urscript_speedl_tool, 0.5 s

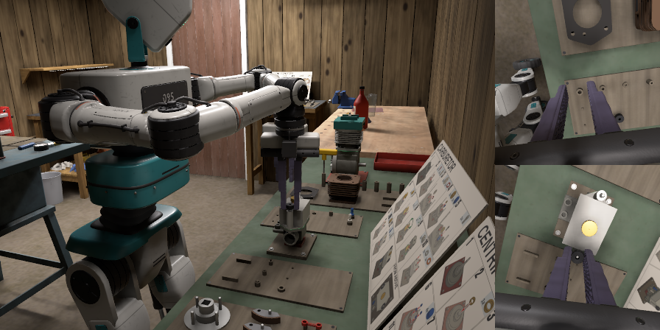R 90 351 879, 0 100 0, 99 0 -15, 19. L 105 385 1179, 0 100 0, 93 0 -36, 30. Base. Camera 480, -1 28 96, 100 3 0

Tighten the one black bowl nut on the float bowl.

speedl(in_tool([0.001, 0.000, 0.000, 0.00, 0.00, 2.07]), a=5) # right
rq_move(237) # right
speedl(in_tool([0.000, 0.000, 0.000, 0.00, 0.00, 0.00]), a=5) # left
rq_move(195) # left
set_base([0.000, 0.000, 0.000])
